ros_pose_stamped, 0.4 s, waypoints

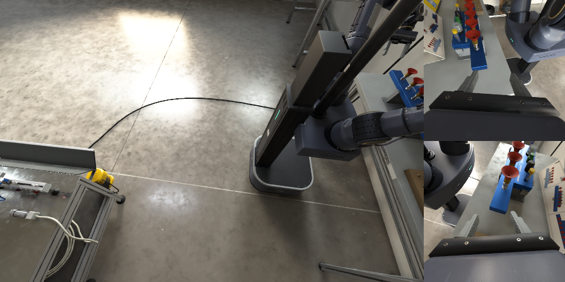R 402 -247 100, -14 73 -67, 93 33 17, 72. L 375 370 121, -19 -78 -59, -96 28 -5, 72. Base. Camera -504 -668 735, -7 49 -87, 99 14 0
right_pose: {position: {x: 0.4015, y: -0.2467, z: 0.1001}, orientation: {x: -0.498, y: -0.765, z: -0.293, w: 0.284}}
right_gripper: {position: 0.0718}
left_pose: {position: {x: 0.3748, y: 0.3699, z: 0.1208}, orientation: {x: 0.528, y: -0.719, z: 0.289, w: 0.348}}
left_gripper: {position: 0.0720}
base: {forward: 0.0000, left: 0.0000, turn_left: 0.000}

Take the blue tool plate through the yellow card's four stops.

right_pose: {position: {x: 0.4029, y: -0.2260, z: 0.0845}, orientation: {x: -0.587, y: -0.654, z: -0.340, w: 0.336}}
left_pose: {position: {x: 0.4063, y: 0.3194, z: 0.0851}, orientation: {x: 0.601, y: -0.626, z: 0.346, w: 0.357}}
